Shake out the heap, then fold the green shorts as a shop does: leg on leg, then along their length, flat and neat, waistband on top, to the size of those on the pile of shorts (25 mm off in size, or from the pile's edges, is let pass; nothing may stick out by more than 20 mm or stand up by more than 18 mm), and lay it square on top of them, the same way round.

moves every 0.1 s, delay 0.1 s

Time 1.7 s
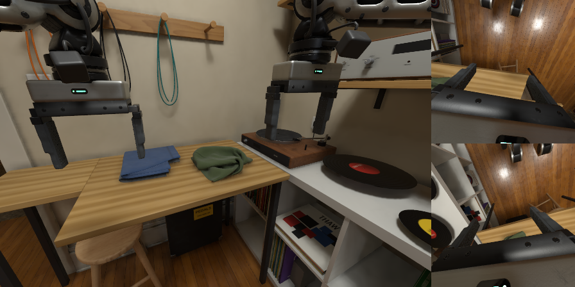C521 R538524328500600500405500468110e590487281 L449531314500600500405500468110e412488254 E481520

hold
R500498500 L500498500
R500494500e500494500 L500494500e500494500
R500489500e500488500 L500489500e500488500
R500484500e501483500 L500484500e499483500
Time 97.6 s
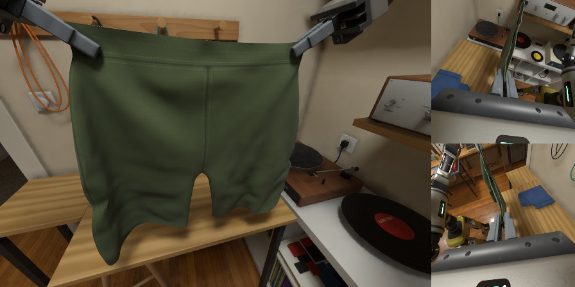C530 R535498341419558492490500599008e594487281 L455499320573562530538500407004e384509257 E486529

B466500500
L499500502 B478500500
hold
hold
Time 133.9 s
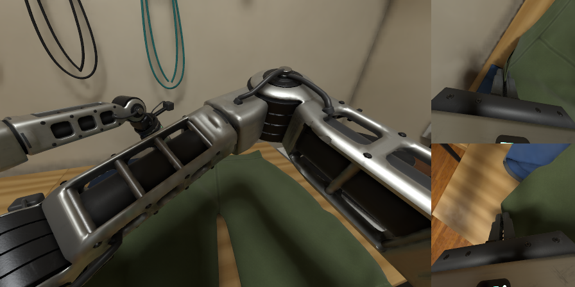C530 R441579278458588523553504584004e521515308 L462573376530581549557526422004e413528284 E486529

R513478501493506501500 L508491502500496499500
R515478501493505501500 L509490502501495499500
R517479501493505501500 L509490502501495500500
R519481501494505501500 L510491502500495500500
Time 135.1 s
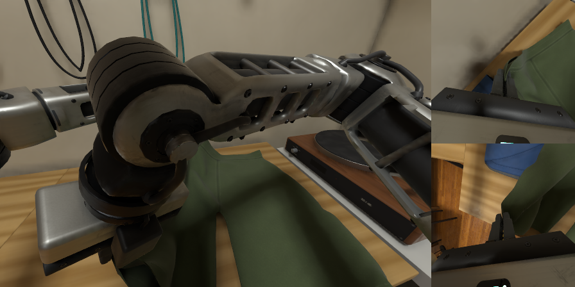C530 R465555279456589507569529567004e551511314 L475562378520581555573525437004e426519287 E486529

R515493501497503500500 L507496501500497500500
R508496500 L504498500
R503499500
L500500500
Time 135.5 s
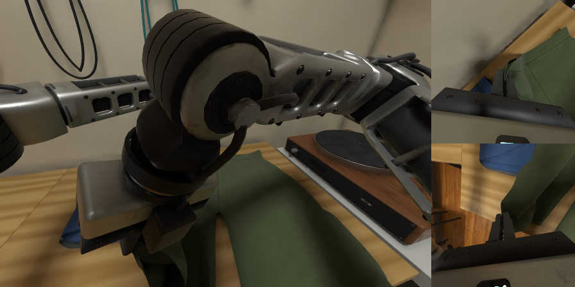C530 R472552280455589505571532562004e558512313 L478560379518581556576525440004e429518287 E486529

R500500500499500500500
hold
hold
hold
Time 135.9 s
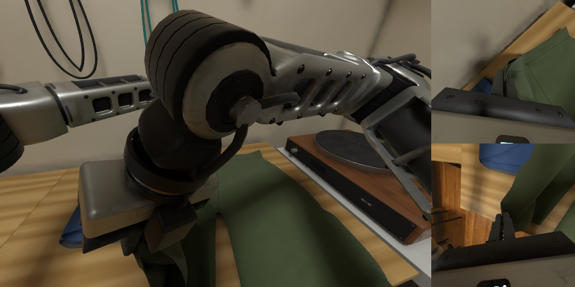C530 R472552280455589504571533562004e558512313 L478560379518581556576525440004e430518287 E486529

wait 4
L499500500
R499500500 L498500500 B500500498
L497500500 B500500496
R499500499 L497499500500499500500 B500500494
R498500499500499500500 L496499500 B500500492
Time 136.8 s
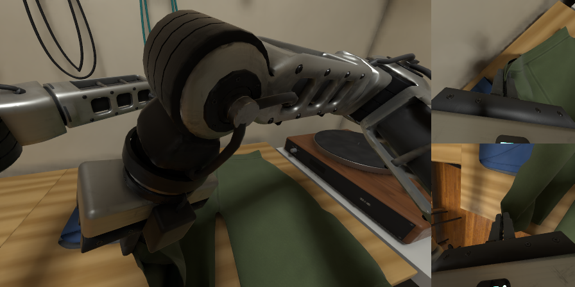C530 R472552280455589504571533562004e558512313 L478560379518581556576525440004e429518287 E486529

R497499499 L494500499500499500500 B500500490
R497500498500498500500 L491500499500498500500 B500500488
R496500497500498500500 L489500499 B500500487
R495500497500498500500 L487500498501498500500 B500500486
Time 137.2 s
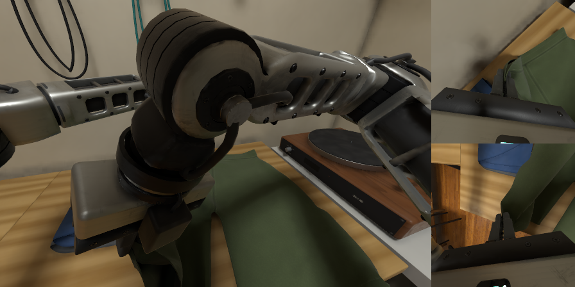C530 R471552279455589504570532564004e557512314 L475560378517581556577525441004e427518287 E486529

R494500497500498500500 L485500497501497500500 B500500484
R494500497500497500500 L484499497500497500500 B500500483
R494500497500497500500 L483499497500497500500 B500500482
R493500496499496500500 L481500496500496500500 B500500480
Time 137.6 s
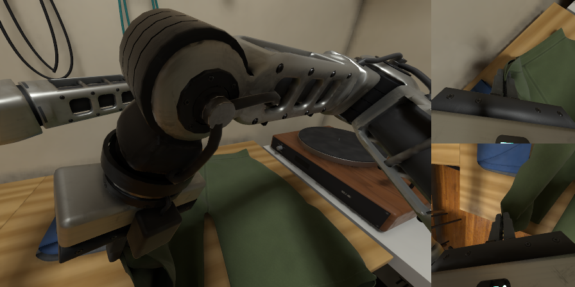C530 R468552278455589502568532566004e554512314 L469560377514581557579525444004e422517285 E486529

R492500495499496500500 L480500495500496500500 B500500479
R492499495500496500500 L479500495500496500500 B500500478
R492500495500496500500 L477500494500496500500 B500500478
R492500495500496501500 L476500494500496500500 B500500477
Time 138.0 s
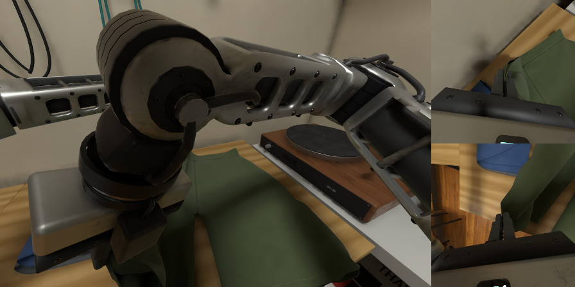C530 R465552276455589499564532570004e550512314 L460560375511581558582525449004e415516282 E486529

R491500494500496501500 L476500493500495500500 B500500476
R491500493500496500500 L475500492500495500500 B500500476
R491500493500495500500e490497498 L475500491500495500500 B500500476
R491500493500495500500 L474500491500495500500 B500500476
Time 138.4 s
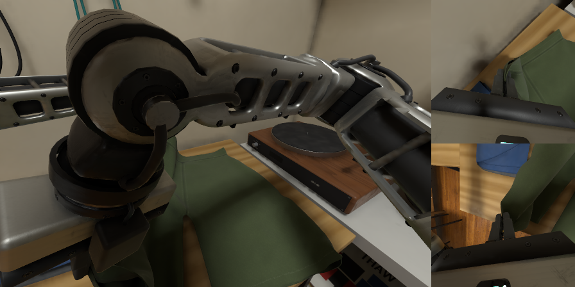C530 R461552274455589496559533574004e546513314 L450560372507581558585525455004e408515278 E486529

R491500493500495500500 L474500491500495500500 B500500476
R491500493500495500500 L474499490500495500500 B500500476
R491500493500495500500 L475500489500495500500e485496487 B500500476
R492499492500496500500 L475500489500495500500e486496487 B500500476
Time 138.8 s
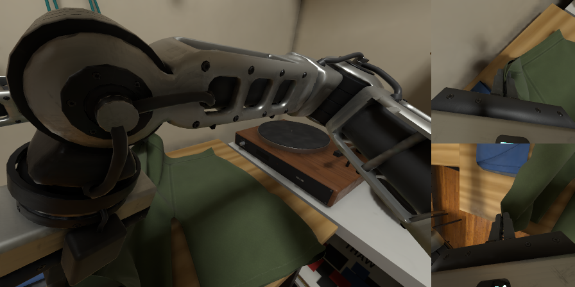C530 R457552271456589493553532578004e542512313 L438560368503581559589525461004e400514273 E486529

R492499492499496500500 L475500489500496500500e486498487 B500500477
R492500493499495500500 L476500489500496500500 B500500478
R492500492500495500500 L477500488500495500500 B500500479
R492500492500496500500 L477500488500495500500 B500500480
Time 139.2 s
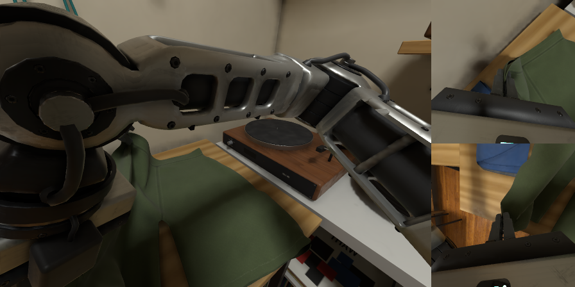C530 R453552267456589489547533582004e537513313 L428560363499581559591525467004e394513267 E486529

R493500492500496500500 L478499488500495500500 B500500482
R494500493500496500500 L480500489500496500500 B500500483
R494500493500496500500 L482500490500497500500 B500500484
R494500494500497500500 L483500490500497500500 B500500485
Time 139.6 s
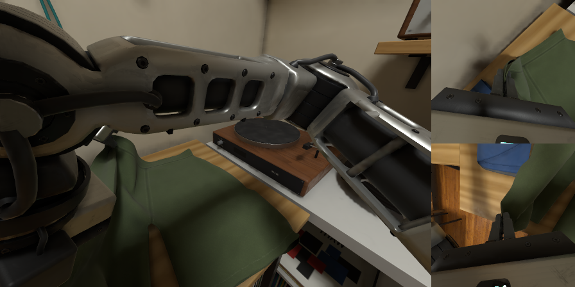C530 R450552264457589487542532585004e533513312 L418560358495581559593525474004e389513261 E486529

R495500495500497500500 L485500490500496500500 B500500487
R496499495500497500500 L486500491500496500500 B500500488
R496499495500497500500 L487500492500497500500 B500500490
R496500495500498500500 L488500493500498500500 B500500492
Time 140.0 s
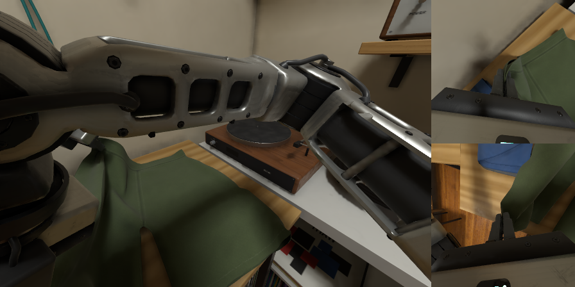C530 R448552262458589485538532587004e530513311 L412560354492581558594525478004e385514257 E486529

R497500496500498500500 L491500493500498500500 B500500494
R498500497 L492500494 B500500495
R498500497499499500500 L494500496500499500500
L495500497500499500500
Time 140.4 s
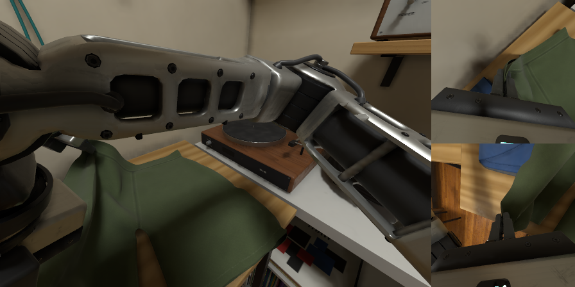C530 R447552260458589484535532588004e528513310 L407560351490581558595525481004e382514253 E486529

R499500498500499500500 L496500498500499500500e500496498
L498500498
L499499499
hold
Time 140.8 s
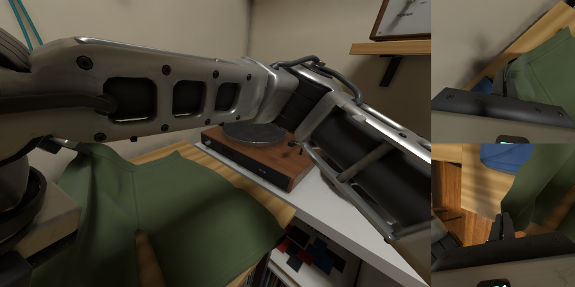C530 R446552259458589483534532588004e527513310 L406560350490581558595525482004e382514252 E486529

hold
hold
L500500500
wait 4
R506499504499502499500 L504499503500498499500
R512497508498505498500 L508497506500496498500
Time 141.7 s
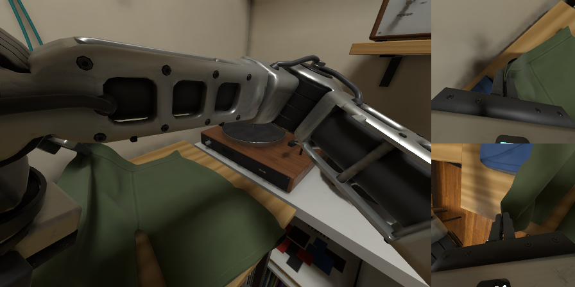C530 R446552259458589483534532588004e527513310 L405560350490581558595525482004e382514252 E486529

R518495512498507497500 L512496509500495497500
R521494514497509496500 L513495511500493496500
R523495516497510496500 L515495512500492496500
R524495517497510496500 L516495512500492496500
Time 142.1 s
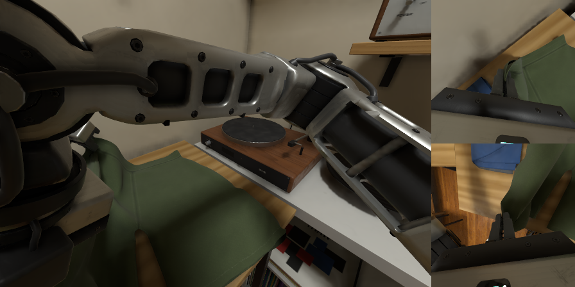C530 R453550264460590484544534583004e534513312 L410559353489582557597520489004e385512257 E486529

R525495516497510496500 L516496511500492495500
R526496516496510495500 L516497511500491494500
R526497515496510495500 L516497510500491494500
R526498516497510495500 L516498510500491495500
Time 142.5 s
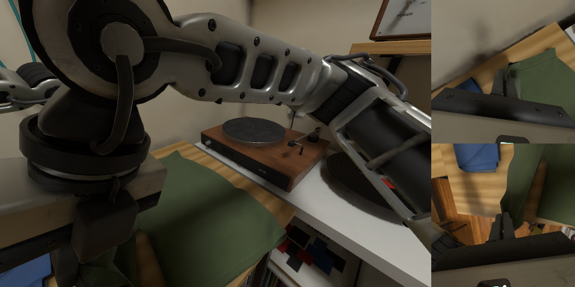C530 R464548271463592486558535574004e546512314 L417557358488583555599513502004e391511263 E486529

R527499516497509495500 L516499510500491495500
R527499516497510495500 L516499510500491494500
R526500516497510496500 L516500510500491494500
R526501515497510496500 L516501510500491495500
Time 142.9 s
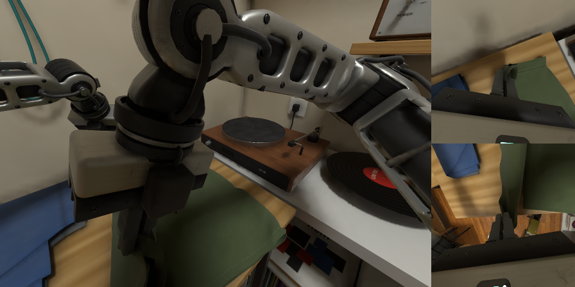C530 R476548278467594486570534563004e557513314 L424556362488584553599505515004e397510269 E486529

R527503516496510495500 L516502510500490495500
R527503516497510495500 L516502509500490494500
R527504516498509496500 L516502510500491494500
R527505516498509496500 L517503510500492494500
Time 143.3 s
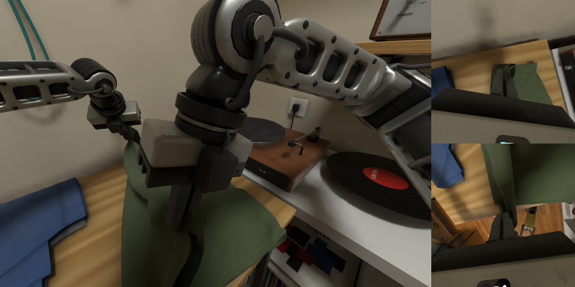C530 R487548285471595486581532550004e569516313 L431557366487585550596497529004e404511274 E486529

R528507516499508496500 L517505510500492494500
R528508516500508496500 L517506510501492495500
R528509517500508497500 L517507510501493495500
R527510517500508497500 L517508510501493494500
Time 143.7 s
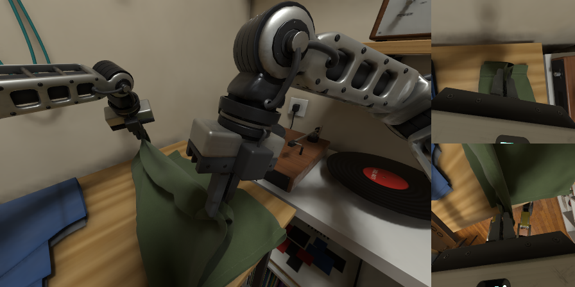C530 R499551292474596488588528539004e581519309 L438559371489586549591489541004e411513279 E486529

R527512516500508496500 L516509511501492494500
R526514515501508496500 L515509510501492494500
R526515515501509496500 L516510510501492493500
R525516515501509496500 L515511510501492493500
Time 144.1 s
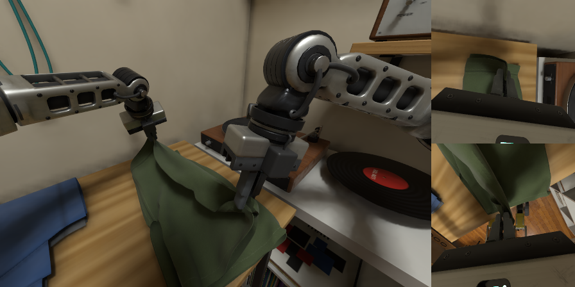C530 R511556299477597492593524528004e592524304 L445563375491587548584480551004e418516284 E486529

R524517514501509497500 L514513509501492494500
R522517513501508497500 L513513508501492494500
R518516510501507497500 L511511506501493495500
R514512508500505497500 L508509505500495496500
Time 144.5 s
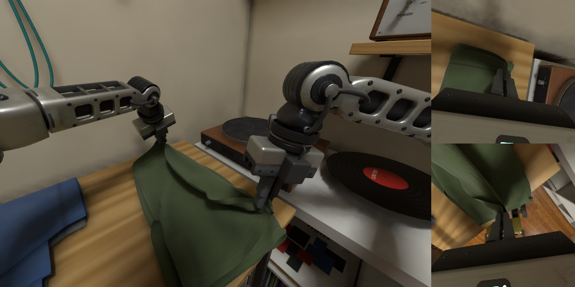C530 R521564305481598495597519516004e601528298 L452568379494587548575472560004e424520287 E486529

R508507505500503498500 L504505503
hold
L500499500501500500500
hold
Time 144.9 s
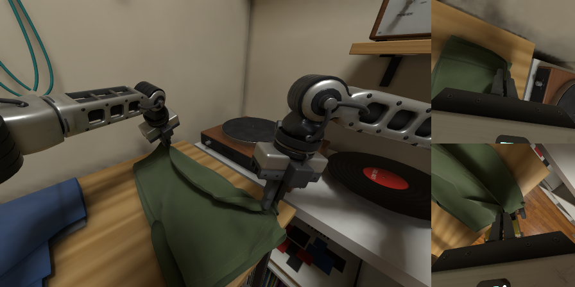C530 R525567307484599497598517511004e603530296 L454571380495588548571469563004e427522288 E486529

hold
hold
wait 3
R502502500499501501500 L500502501500499499500
R503504500498502502500 L501503502500498498500
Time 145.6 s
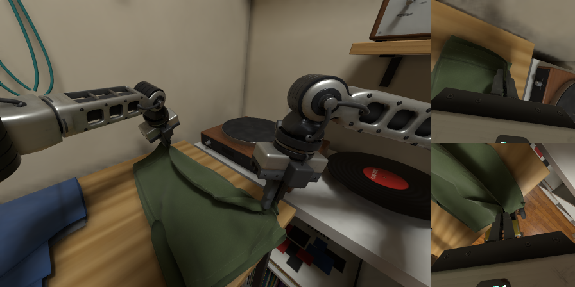C530 R525567307483599497598517511004e603530296 L454571380495587548571469563004e427522288 E486529

R505507500498503503500 L502505502500498498500
R506508501497504504500 L503506502500497498500
R508509501496504504500 L503507503500496497500
R508510501496504504500 L503507503501496497500
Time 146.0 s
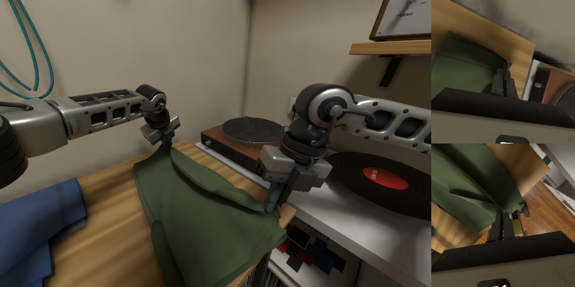C530 R527570308478597494597522505004e607532293 L455573381496588548567467566004e428523288 E486529

R507510501496504504500 L503507503501497497500
R506509501497505504500 L503507503500497498500
R507509501497505504500 L503507503500496498500
R507509501496504504500 L503507502500496497500
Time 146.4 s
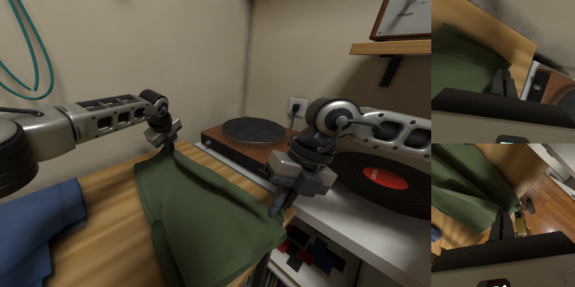C530 R530575308472595491596528497004e611534287 L456576382497588548562464569004e430526289 E486529

R506507501497503504500 L502506502
R504505500498502503500 L502504502501498499500
R502503500
R501501500
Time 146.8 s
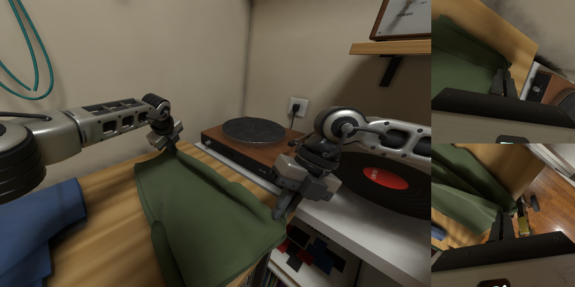C530 R532578308466593488594533493004e614536283 L458578383498587549559462571004e431527289 E486529

L499500501500500500500
hold
hold
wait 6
R501502500 L500501500500499499500
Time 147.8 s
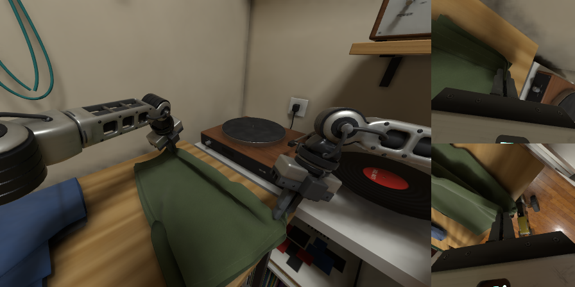C530 R532578308466593488594533493004e615536282 L457578383498587549559462571004e431527289 E486529

R501505500499499501500 L500503500500498498500
R502507501499498503500 L500506501500498498500
R503509501499498504500 L501508501500497498500
R504510501499498504500 L501508501501496497500
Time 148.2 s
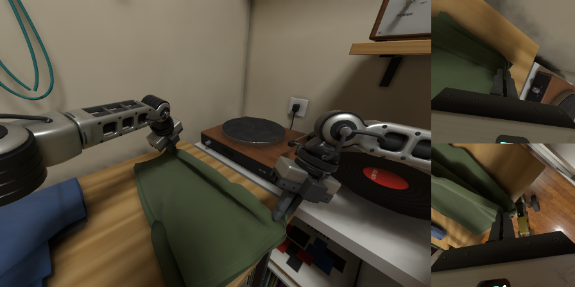C530 R533579309465593487594535494004e615537281 L457580383499588548556461573004e431528290 E486529

R504510501500497503500 L501508501501496497500
R504510501500497503500 L501508501500496497500
R504510501499497503500 L501508501500496497500
R503508501499498503500 L501507501500497498500
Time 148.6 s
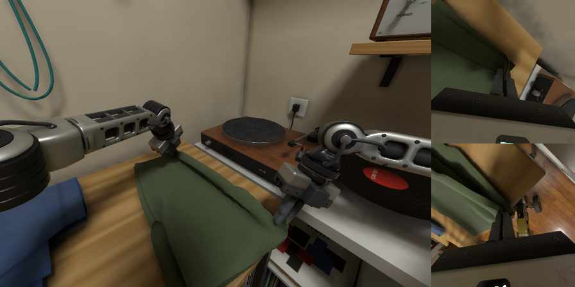C530 R534584309460591485592540497004e617538278 L458583383500587549550458576004e431530290 E486529

R502505500500499502500 L500505501500498499500
R501503500500499501500 L500502501501499499500
hold
hold
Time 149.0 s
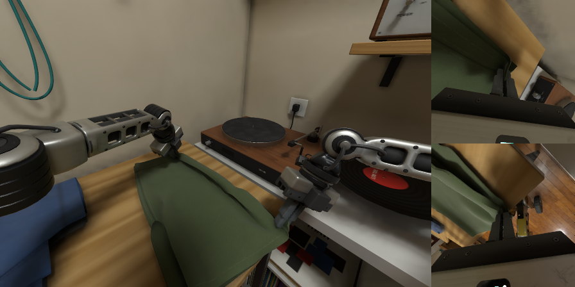C530 R535586310457589484590543499004e618538277 L458585384501587549547456577004e431532290 E486529

L500500500
hold
hold
R501499499500500500509 L500499501
R501499500500500500510 L500499501500500500507
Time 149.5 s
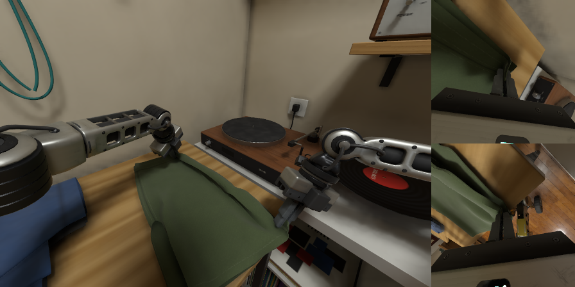C530 R535586310458589484590543499004e618538277 L458585384501587549547456577004e431531290 E486529

R501499500500500500505 L501499501
R500498501 L502499501499500500507
R500498500500500500507 L502498502
R500498500500500500513 L502498502500500500507
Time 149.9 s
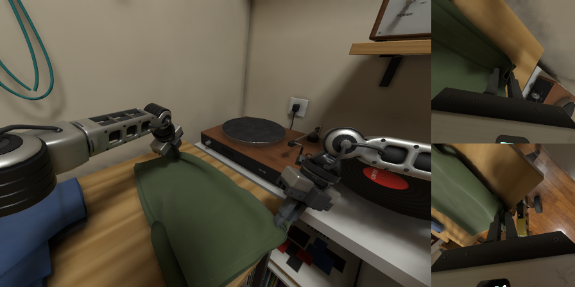C530 R535586310457589484590543499014e618538277 L458585384501587549546457577018e432532290 E486529

R501498500 L501498501
R501498501500500500507 L501497501500500500507
R502497501 L502496502
R502494501500500500505 L502494503500500500504
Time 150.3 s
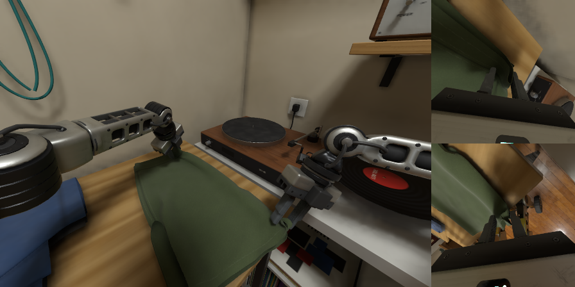C530 R536585310458589484590543499030e618538277 L459584385501587549547457577032e434532290 E486529

R504489502 L503490504
R506485503500500500506 L503485505500500500504
R506482504500499500500 L504482503
R504480506501498499505 L502481500500502501503
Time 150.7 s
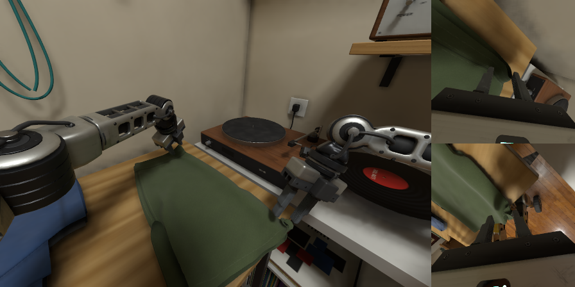C530 R538580311457589484590543499041e618537276 L460579387501587548547457577040e439531291 E486529

R501479509503494496500 L500480494499506503500
R498479512506490494506 L497479489498509506503
R495479514507488493500e485490523 L496479485497511507500
R494479515507487493505 L496479483496511507500
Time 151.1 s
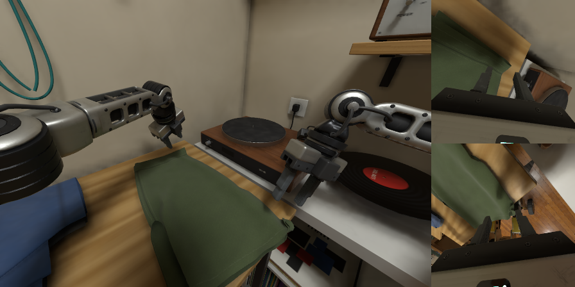C530 R538570315465592485592537511052e615536281 L460570383500588547557461573046e437526290 E486529

R494480515508487493500 L495479483496511506500e486481494
R495482514507488493503 L495480484497511506504e486481493
R496484513506490494500 L496483486498509505500
R496487510504493496500 L497487489498506504500
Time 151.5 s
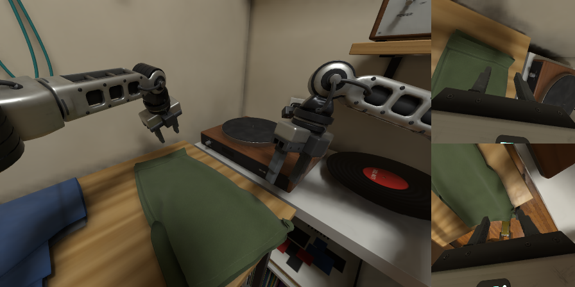C530 R536562321477597489591525532060e608531291 L458561376499590543571471564050e430518287 E486529

R498493505502496498500 L499493494
R499498502501499499500 L500498498499501500500
L500500500
hold
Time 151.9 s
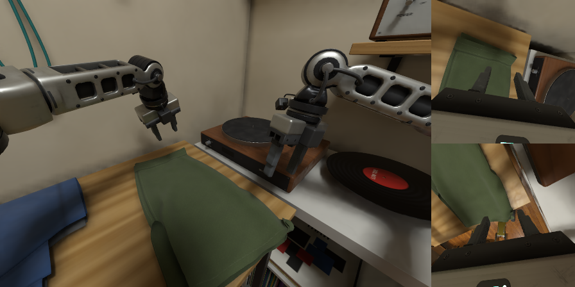C530 R535559323481598491590521537060e605529295 L457558374499591541574473561050e428515286 E486529

hold
R498502501501497501500 L500502496500497500500
R495503504502493502500 L501503491499494501503
R492504506503488503500 L501504487498490501500
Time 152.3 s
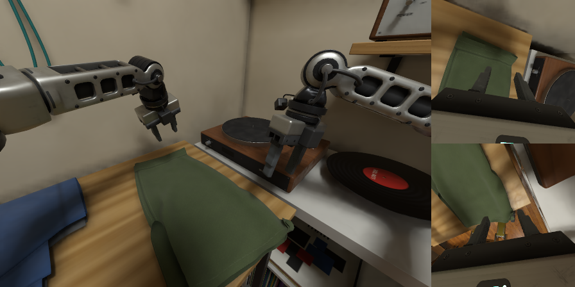C530 R534560324480598492589522540060e605529295 L458559373497591541573473564052e427515286 E486529

R491505506503485504500 L501505485497487501500
R490506507504485505500 L500506483497486501500
R489505508504485505503 L501506482497486501500
R490505507504484504500 L501506482497486500500
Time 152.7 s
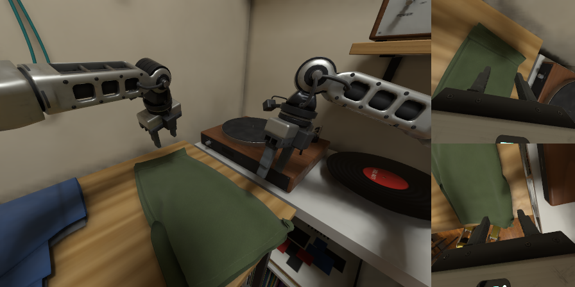C530 R530562327476597492577524559062e603531296 L458561366489592536560477577053e426512285 E486529

R489506507504484504500 L502507482497487500504
R489506507504484505500 L502506482497487501500
R490506508504484505500 L502506481497486501500
R490505508504485504500 L502506481497486501500
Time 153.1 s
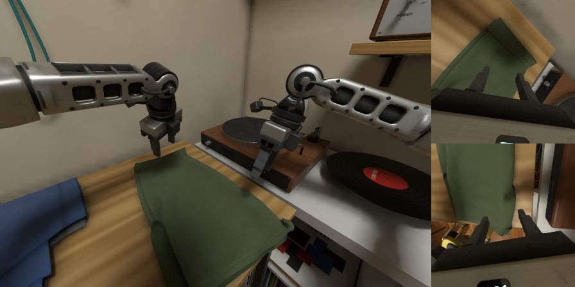C530 R525564330471595491559525577063e601533299 L459563358481594530543481588057e426510284 E486529

R490505507504485504500 L501507482497486501500
R489505507504484505500 L502506482497487501500
R489506507504484505503 L503506481497487501504
R490506507504485504500 L502506481497486501500
